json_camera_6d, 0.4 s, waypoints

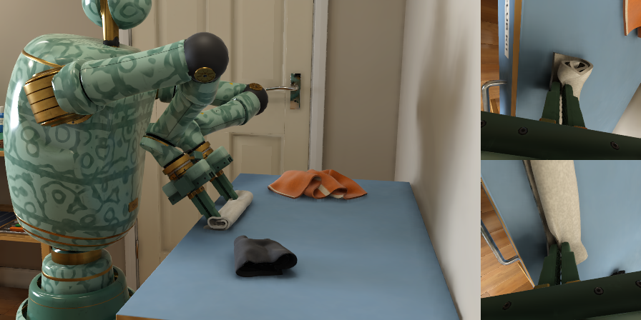R -62 128 1301, 57 82 4, 79 -54 -29, 4. L -23 94 1463, 58 81 6, 79 -54 -29, 6. Base. Camera 1217, 1 -98 -21
{"right": {"position": [-0.062, 0.128, 1.301], "rotation": [0.220, -0.198, 0.955, 0.790, -0.539, -0.294], "gripper": 0.004}, "left": {"position": [-0.023, 0.094, 1.463], "rotation": [0.203, -0.217, 0.955, 0.792, -0.537, -0.291], "gripper": 0.006}, "base": [0.000, 0.000, 0.000]}

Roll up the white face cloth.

{"right": {"position": [-0.062, 0.128, 1.301], "rotation": [0.228, -0.201, 0.953, 0.797, -0.523, -0.301], "gripper": 0.019}, "left": {"position": [-0.025, 0.094, 1.464], "rotation": [0.204, -0.221, 0.954, 0.802, -0.521, -0.292], "gripper": 0.021}, "base": [0.000, 0.000, 0.000]}
